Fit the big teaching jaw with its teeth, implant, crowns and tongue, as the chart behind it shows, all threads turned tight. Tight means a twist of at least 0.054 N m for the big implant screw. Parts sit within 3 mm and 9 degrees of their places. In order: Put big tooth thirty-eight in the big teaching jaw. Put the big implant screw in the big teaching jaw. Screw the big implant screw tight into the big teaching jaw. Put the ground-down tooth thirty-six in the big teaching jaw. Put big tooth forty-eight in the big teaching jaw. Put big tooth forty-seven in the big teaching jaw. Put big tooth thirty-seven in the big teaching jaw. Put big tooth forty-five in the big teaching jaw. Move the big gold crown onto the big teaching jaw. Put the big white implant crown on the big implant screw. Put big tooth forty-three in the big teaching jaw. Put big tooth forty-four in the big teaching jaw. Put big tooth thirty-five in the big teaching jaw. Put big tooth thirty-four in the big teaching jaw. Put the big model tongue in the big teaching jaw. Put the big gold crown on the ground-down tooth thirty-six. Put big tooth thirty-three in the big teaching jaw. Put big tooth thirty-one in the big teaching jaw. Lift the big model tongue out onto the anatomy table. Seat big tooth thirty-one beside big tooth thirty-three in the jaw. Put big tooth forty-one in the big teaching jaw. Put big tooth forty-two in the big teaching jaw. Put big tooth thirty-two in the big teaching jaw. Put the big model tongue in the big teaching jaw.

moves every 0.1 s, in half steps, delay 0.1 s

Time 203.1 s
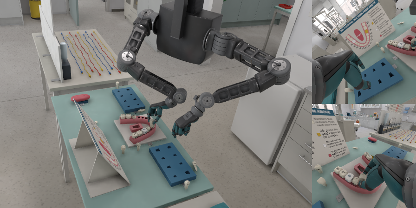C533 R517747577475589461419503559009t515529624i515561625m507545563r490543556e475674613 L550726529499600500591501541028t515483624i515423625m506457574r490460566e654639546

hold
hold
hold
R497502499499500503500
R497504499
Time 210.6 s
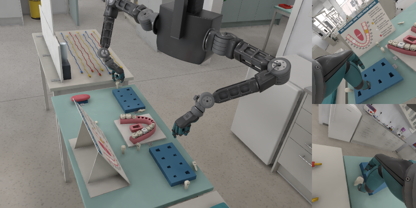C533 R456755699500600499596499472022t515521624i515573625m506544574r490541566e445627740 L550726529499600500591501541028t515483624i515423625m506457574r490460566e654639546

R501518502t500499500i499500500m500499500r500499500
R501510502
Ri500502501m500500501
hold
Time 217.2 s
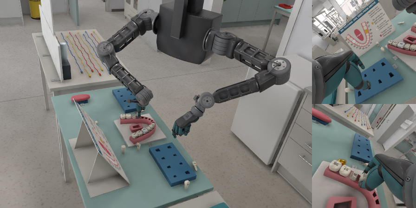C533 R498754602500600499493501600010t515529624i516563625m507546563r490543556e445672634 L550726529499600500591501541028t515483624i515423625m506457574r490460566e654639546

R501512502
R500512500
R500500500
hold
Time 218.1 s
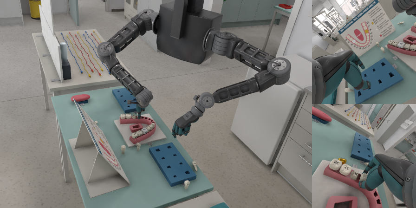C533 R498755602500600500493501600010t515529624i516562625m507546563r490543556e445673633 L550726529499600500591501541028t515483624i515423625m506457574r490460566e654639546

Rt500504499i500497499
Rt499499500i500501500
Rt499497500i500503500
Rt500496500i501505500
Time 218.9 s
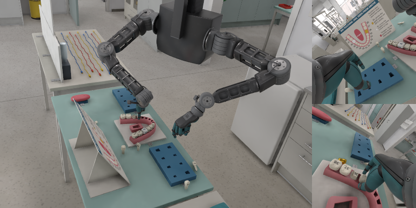C533 R498755602500600499493501600019t515523624i516570625m507544568r490541561e445673634 L550726529499600500591501541028t515483624i515423625m506457574r490460566e654639546

R500490500m500500505r500500504
R500480500m500500502
R498464496500504500500m500500502
R497450490499508498500t500495500i500505500
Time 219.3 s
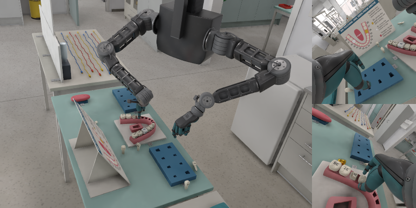C533 R498752602500600499493501600018t515523624i515570625m507543573r490540565e444671634 L550726529499600500591501541028t515483624i515423625m506457574r490460566e654639546

R492448471499520494500t500494500
R486456454499532489500t500495500
R478474430497550486500i500502500
R473492411495566480500
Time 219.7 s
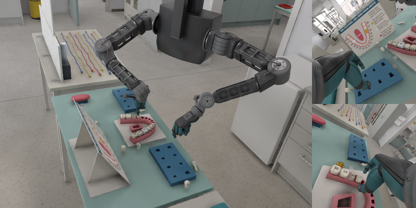C533 R497743596504600498507501600026t515518624i515575625m507543574r490540566e441668635 L550726529499600500591501541028t515483624i515423625m506457574r490460566e654639546

R469504395491578478500
R467508385488586477500
R467510385483586479500
R469510390480582483500
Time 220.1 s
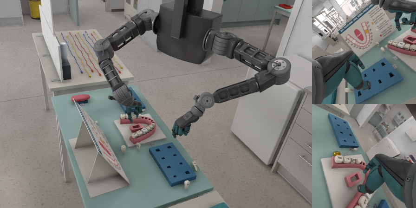C533 R491742574516598488558501582027t515518624i515576625m507543574r490540566e441671637 L550726529499600500591501541028t515483624i515423625m506457574r490460566e654639546

R471510394479580486500
R474510395477580489500
R479510405478572491500
R482508420479562495500
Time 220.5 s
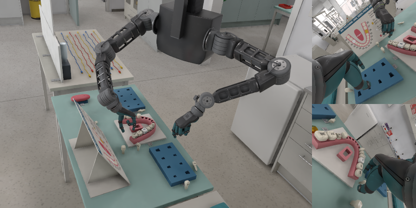C533 R484744548511592463596500528027t515518624i515576625m507543574r490540566e443676640 L550726529499600500591501541028t515483624i515423625m506457574r490460566e654639546

R488506441485544496500
R495504462488528499500
R500502482494514501500
hold
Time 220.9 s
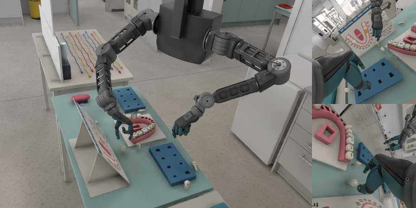C533 R481745536501588453600499500027t515518624i515576625m507543574r490540566e444678641 L550726529499600500591501541028t515483624i515423625m506457574r490460566e654639546

R499500498
hold
hold
R503508501
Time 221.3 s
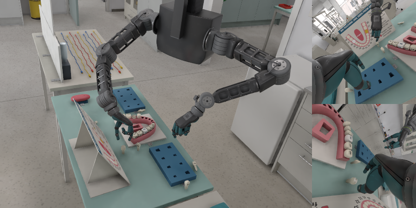C533 R481745536500588453600499499027t515518624i515576625m507543574r490540566e444678640 L550726529499600500591501541028t515483624i515423625m506457574r490460566e654639546

R503518501t500501500
R501532497t500505500i500496500m500500499
R500544496498500501500t500502500i500498500m499500500
R500548491t500504500i500496500
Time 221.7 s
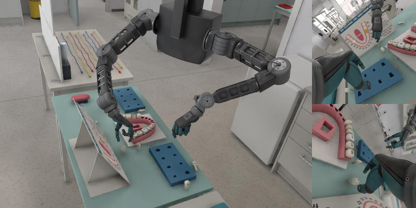C533 R481750535500588453600499499023t515520624i515574625m507543574r490540566e447681639 L550726529499600500591501541028t515483624i515423625m506457574r490460566e654639546

R501544488t500499500i500501500
R500530487i500501500
R500518491
hold
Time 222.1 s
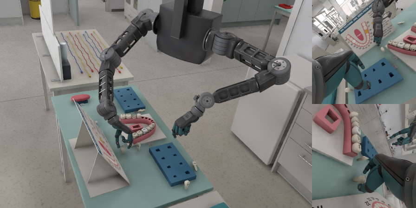C533 R481758533500588452600500499023t515521624i515574625m506543574r490540566e451683636 L550726529499600500591501541028t515483624i515423625m506457574r490460566e654639546

hold
Rt500505500i500496500
Ri500495500
hold
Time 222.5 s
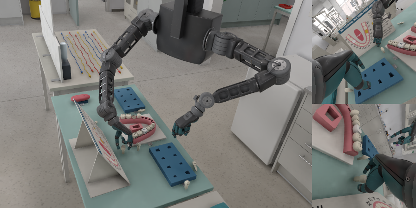C533 R481759533500588452600500499023t515521624i515573625m506543574r490540566e452683636 L550726529499600500591501541028t515483624i515423625m506457574r490460566e654639546

Rt500504500i499495500
Rt500504500i499495500
Ri500495500
Rt500504500i500494500
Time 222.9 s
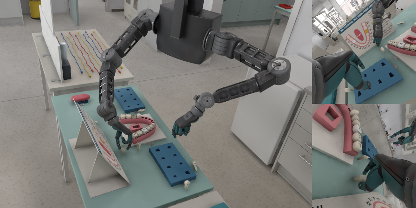C533 R481759533500588452600500499014t515527624i515568626m506543574r490540566e452683636 L550726529499600500591501541028t515483624i515423625m506457574r490460566e654639546

Rt500504500i501494500
Rt500504500i501494500
Rt500503499i500496499
Rt501508498i501492497m501500498r500500498
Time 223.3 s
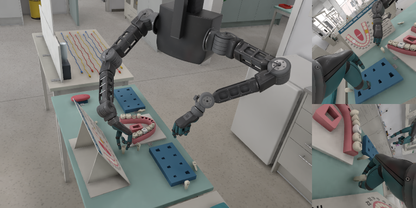C533 R481758533500588452600500499009t515529625i516563626m506543574r490540566e452683636 L550726529499600500591501541028t515483624i515423625m506457574r490460566e654639546

R500502500t501512497i501489496m501500497r500500497
Rt501512497m500500497
Rt501513497i502489497m500500497r500500497
Rm500500497r500500497
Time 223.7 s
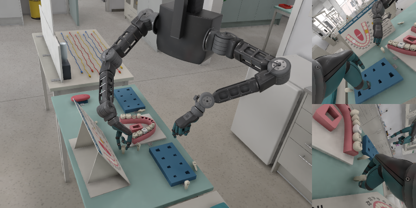C533 R481759533500588452600500499008t515529625i515562625m507544572r490540563e452683636 L550726529499600500591501541028t515483624i515423625m506457574r490460566e654639546

Rm500500497
Rm500500497r500500497
R500500500
R500492500i501488496m500500497r500501497
